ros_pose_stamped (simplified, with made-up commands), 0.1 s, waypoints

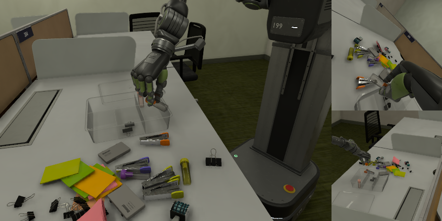R 616 -77 110, 7 4 -100, 97 24 8, 7, tips 16 34 114, 19 64 112, 6 50 65, -12 47 58, -26 45 53. Camera 912 377 381, -52 -70 -49, -79 61 -3
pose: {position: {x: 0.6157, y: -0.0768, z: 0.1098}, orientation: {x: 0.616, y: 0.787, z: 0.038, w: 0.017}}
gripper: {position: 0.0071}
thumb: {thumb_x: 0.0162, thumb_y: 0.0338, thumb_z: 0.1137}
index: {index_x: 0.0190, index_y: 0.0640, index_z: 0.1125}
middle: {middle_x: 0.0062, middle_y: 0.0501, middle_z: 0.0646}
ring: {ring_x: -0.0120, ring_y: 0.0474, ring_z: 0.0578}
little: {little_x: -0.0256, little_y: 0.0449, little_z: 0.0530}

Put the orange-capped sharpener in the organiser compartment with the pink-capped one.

pose: {position: {x: 0.6032, y: -0.1069, z: 0.1054}, orientation: {x: 0.552, y: 0.833, z: 0.033, w: 0.031}}
gripper: {position: 0.0000}
thumb: {thumb_x: 0.0172, thumb_y: 0.0388, thumb_z: 0.1125}
index: {index_x: 0.0187, index_y: 0.0630, index_z: 0.1125}
middle: {middle_x: 0.0062, middle_y: 0.0501, middle_z: 0.0653}
ring: {ring_x: -0.0120, ring_y: 0.0474, ring_z: 0.0588}
little: {little_x: -0.0256, little_y: 0.0449, little_z: 0.0540}
